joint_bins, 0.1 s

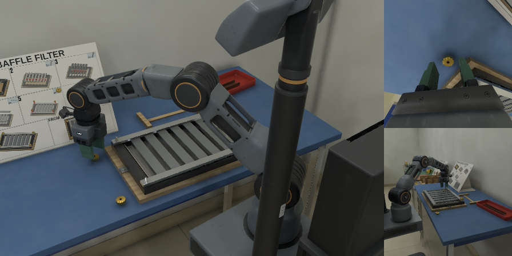R joints -32 41 71 0 69 -1, 531 297 27, 0 0 -100, 54 -84 0, 45. Torso joints 394. Base. Camera -436 638 766, 67 -49 -56, -59 -81 1

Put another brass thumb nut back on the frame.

128 129 130 128 124 128 99 128 128 128 128
